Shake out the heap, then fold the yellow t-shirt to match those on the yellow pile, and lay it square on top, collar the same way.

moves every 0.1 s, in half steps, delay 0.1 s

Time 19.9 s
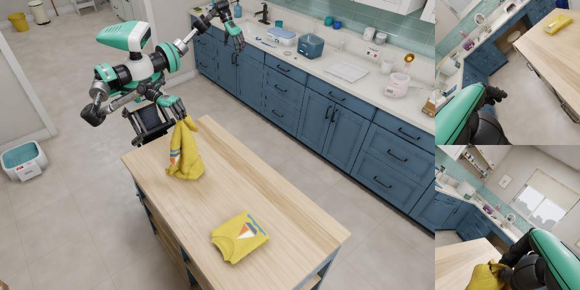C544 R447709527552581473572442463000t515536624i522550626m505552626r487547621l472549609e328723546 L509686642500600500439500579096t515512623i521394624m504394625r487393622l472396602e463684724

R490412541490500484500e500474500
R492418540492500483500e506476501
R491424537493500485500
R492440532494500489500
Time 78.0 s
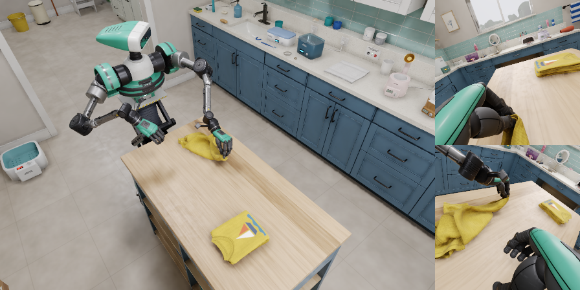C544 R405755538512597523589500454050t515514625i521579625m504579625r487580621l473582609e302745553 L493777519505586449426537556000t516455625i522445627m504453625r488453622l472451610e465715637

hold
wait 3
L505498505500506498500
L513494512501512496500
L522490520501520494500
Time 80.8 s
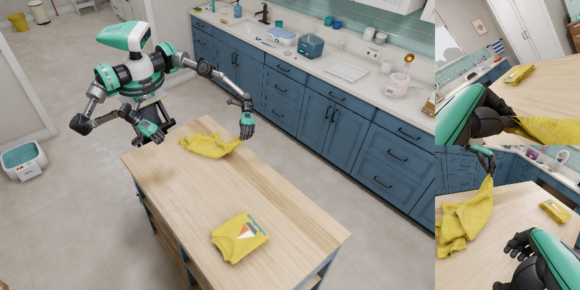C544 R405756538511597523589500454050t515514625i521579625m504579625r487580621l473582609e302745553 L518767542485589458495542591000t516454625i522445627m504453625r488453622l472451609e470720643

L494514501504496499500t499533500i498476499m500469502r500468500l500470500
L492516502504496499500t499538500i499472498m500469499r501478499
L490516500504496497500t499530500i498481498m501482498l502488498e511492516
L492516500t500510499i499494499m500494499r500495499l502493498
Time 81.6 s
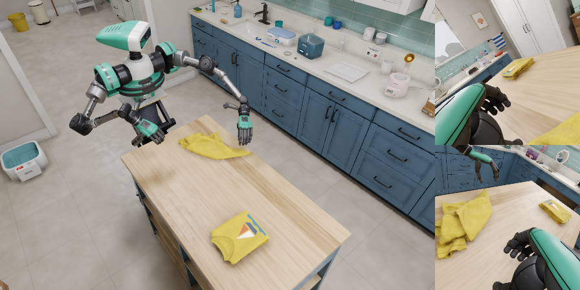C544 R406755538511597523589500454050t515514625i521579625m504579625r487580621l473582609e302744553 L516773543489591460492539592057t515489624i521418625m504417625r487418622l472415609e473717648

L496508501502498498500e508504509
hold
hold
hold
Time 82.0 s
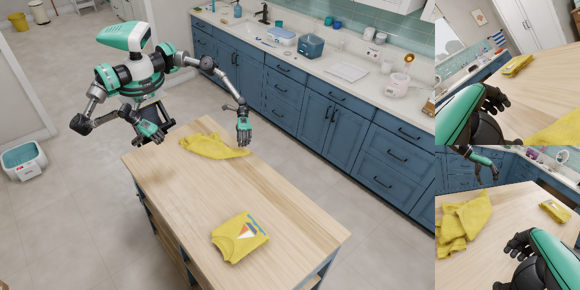C544 R406755538511597523589500454050t515514625i521579625m504579625r487580621l473582609e303745553 L515775542490592462491538592057t515489624i521418625m504417625r487417622l472415609e474717649

L498500500
hold
hold
hold
L498500498498500500500
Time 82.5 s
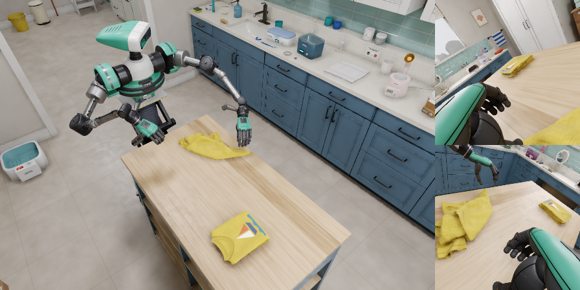C544 R406755538511597523589500454050t515514625i521579625m504579625r487580621l473582609e302745553 L515775543490592462491538592057t515489624i521418625m504417625r487417622l472415609e474717649

L495502495496496503500
L489508488491492504500
L482510483487490505500
L478512480485486505500
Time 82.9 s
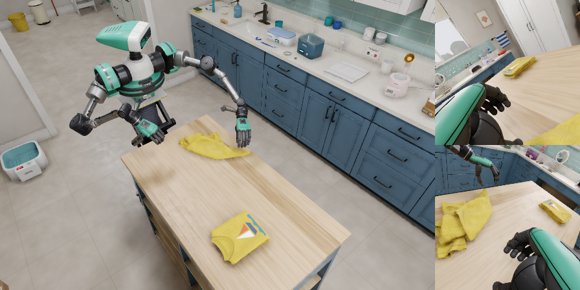C544 R405755538512597523589500454050t515514625i521579625m504579625r487580621l473582609e302745553 L513776541490590457487542590057t515489624i521418625m504417625r487417622l472415609e474718650

L473508479485480505500
L468508482485476507500
L465504491489472508500
L463502499496470509500
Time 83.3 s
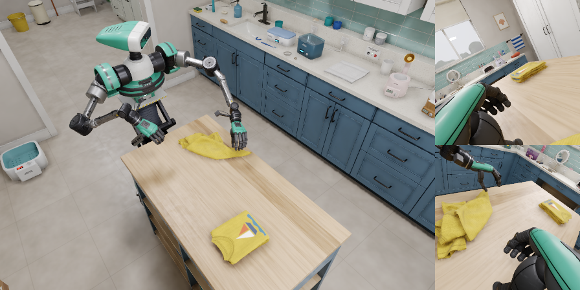C544 R405755538512597523589500454050t515514625i521579625m504579625r487580621l473582609e302745553 L507778536493584447472550582057t515489624i521418625m504417625r487417622l472415609e477721654

L455496509504470509500e514514538
L448496523512472510500e515520544
L441492541520478510500e516520546
L436486554526484507500e514516548
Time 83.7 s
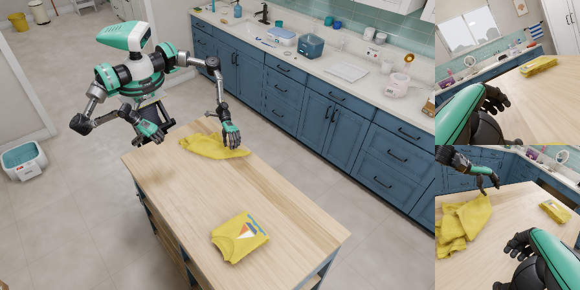C544 R405756538511597523589500454050t515514625i521579625m504579625r487580621l473582609e302744553 L498777539499586449453545576057t515489624i521418625m504417625r487417622l472415609e480724662

L430478567532492506500e512512547
L426476578536500505500e509510545
L426472587537506503500e507508544
L431472590536512499500e506506540
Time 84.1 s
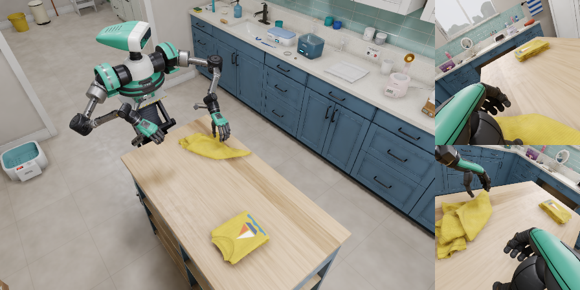C544 R405755538512597523589500454050t515514625i521579625m504579625r487580621l473582609e303745553 L484773553498595468447526581057t515489624i521418625m504417625r487417622l472415609e482727672

L439472588534516497500e505502536
L448476584532516496500e503506532
L458476574527516494500e501502526
L467482560522514496500e502498518
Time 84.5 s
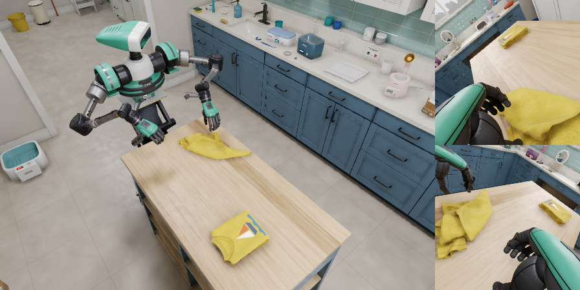C544 R406755538512597523589500454050t515514625i521579625m504579625r487580621l473582609e303745553 L471767572498600491456508589057t515489624i521418625m504417625r487417622l472415609e483729681

L478488541516510497500e502498512
L490494522e499502504
L497498507
hold
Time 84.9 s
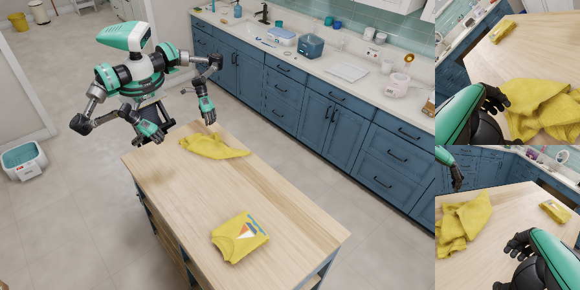C544 R406755538512597523589500454050t515514625i521579625m504579625r487580621l473582609e303745553 L468765580500600499461501592057t515489624i521418625m504417625r487417622l472415609e483729684

hold
hold
L498502502496500499500t500495500i500504500m500504500r500504500l500506500
L495508505489502496500t500489500i500509500m500510500r500510500l500507500
L491514508480504492500t500494500i500503500m500502500r500506500
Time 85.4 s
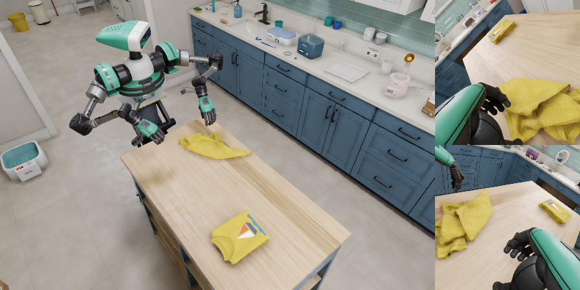C544 R406756538511597523589500454050t515514625i521579625m504579625r487580621l473582609e302744553 L467766580500600499461501592055t515488624i521419625m504418625r487418622l472417609e483729684

L488520511474504491500t501479497i500510499m501505499r500505500l500505500
L486522513469504490500t500498500i500504500m500504500r500503500l500505500
L486524513467504488500t499500501i500504500m500505500
L486524513467506488500t500490498i500507499m500504499
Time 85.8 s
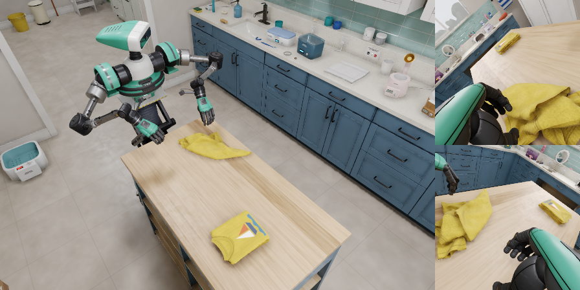C544 R405755538512597523589500454050t515514625i521579625m504579625r487580621l473582609e302744553 L465769581506598482464519591030t516472623i521429625m504426625r487427622l472425609e482731693

L484524513469506490500t500502500i500501500m500501500
L486524513469506490500i500498500
L486524511467506488500
L486526511467504488500t500503501
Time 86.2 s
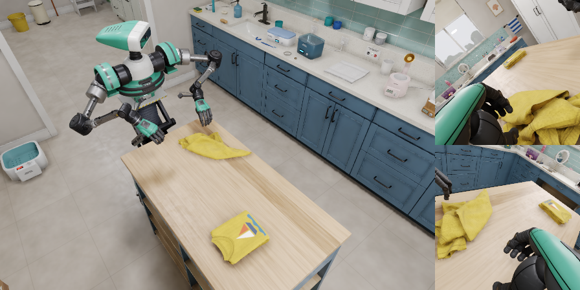C544 R405755538512597523589500454050t515514625i521579625m504579625r487580621l473582609e302744553 L462774583513591460471542586030t515474624i521430625m504429625r487428622l472426609e480734703

L488524511469504490500
L489518508476504491500
L493512506482504493500
hold
